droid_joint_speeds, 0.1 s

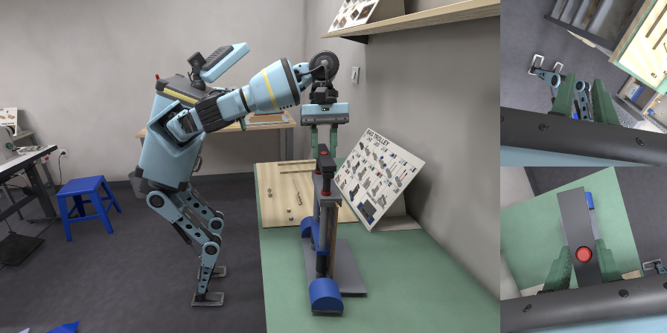R joints 147 57 -107 53 76 -108 -96, 517 -643 1158, -4 -35 -94, -99 11 0, 32. L joints 92 115 -84 120 -52 61 10, 292 457 934, 20 -55 -81, 29 -76 58, 23. Torso joints 418. Base. Camera 337 -1248 1403, -1 91 -40, 100 -2 -7

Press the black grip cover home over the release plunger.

[-0.09, 0.02, 0.02, 0.03, 0.01, 0.07, 0.04, 0.99, 0.00, -0.01, 0.00, 0.00, 0.00, 0.00, 0.01, 0.79, 0.000, 0.000, 0.000, 0.00]
